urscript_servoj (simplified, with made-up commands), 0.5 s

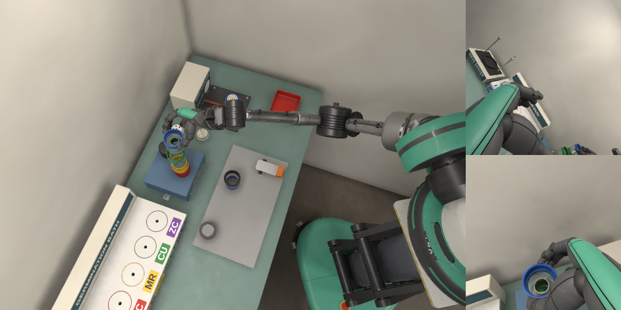R joints 38 38 -6 88 17 -70 81, 654 -430 301, 61 28 -74, 43 -91 0, 51, tips 15 12 124, 24 78 125, 6 79 125, -11 43 56, -22 42 51. L joints 11 28 6 137 56 -56 87, 461 121 453, 28 -96 -2, -95 -28 13, 96, tips 15 12 123, 21 -106 124, 4 -106 125, -13 -107 122, -28 -104 102. Torso joints 310. Camera 568 38 1199, -7 -39 -92, -98 19 0
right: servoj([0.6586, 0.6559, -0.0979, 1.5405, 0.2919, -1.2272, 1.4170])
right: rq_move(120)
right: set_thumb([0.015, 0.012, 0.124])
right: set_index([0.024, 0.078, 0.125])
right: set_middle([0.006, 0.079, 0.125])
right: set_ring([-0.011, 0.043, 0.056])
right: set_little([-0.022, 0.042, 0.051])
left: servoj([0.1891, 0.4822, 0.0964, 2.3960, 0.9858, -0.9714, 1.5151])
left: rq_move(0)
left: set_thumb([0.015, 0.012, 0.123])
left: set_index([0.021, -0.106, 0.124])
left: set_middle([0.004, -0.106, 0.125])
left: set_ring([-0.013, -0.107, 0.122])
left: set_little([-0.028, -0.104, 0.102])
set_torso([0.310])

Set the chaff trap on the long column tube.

right: servoj([0.6468, 0.6420, -0.1307, 1.5076, 0.2679, -1.1762, 1.4462])
right: rq_move(160)
right: set_thumb([0.016, 0.035, 0.120])
right: set_index([0.023, 0.066, 0.123])
right: set_middle([0.006, 0.066, 0.122])
right: set_little([-0.021, 0.042, 0.051])
left: servoj([0.1873, 0.4820, 0.0966, 2.3955, 0.9866, -0.9700, 1.5133])
